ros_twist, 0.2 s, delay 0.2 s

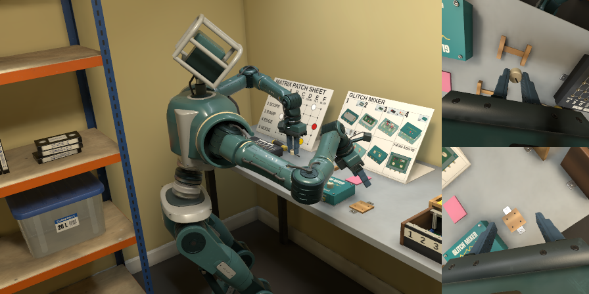R 497 -267 129, 48 -3 -87, -8 -100 -2, 76. L 400 98 111, -1 1 -100, -42 91 1, 23. Base. Camera -231 -1509 828, 19 91 -37, 97 -24 -9

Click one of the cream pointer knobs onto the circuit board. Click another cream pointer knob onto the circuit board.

right_twist: {linear: {x: 0.022, y: -0.060, z: 0.016}, angular: {x: 0.00, y: 0.04, z: -0.08}}
right_gripper: {position: 0.100}
left_twist: {linear: {x: 0.022, y: -0.229, z: -0.003}, angular: {x: -0.01, y: -0.01, z: -0.91}}
left_gripper: {position: 0.000}
cmd_vel: {linear: {x: 0.000, y: 0.000}, angular: {z: 0.00}}
